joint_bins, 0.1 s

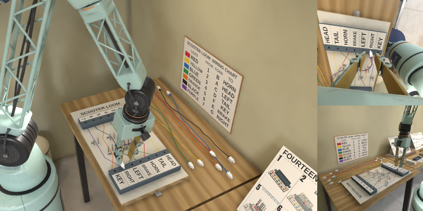R joints 28 15 142 15 34 49, 390 -133 117, -8 21 -97, -100 0 9, 38. Torso joints 17. Camera 28 -967 1029, 42 69 -59, 87 -49 4

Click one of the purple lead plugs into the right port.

128 129 129 129 127 123 49 128
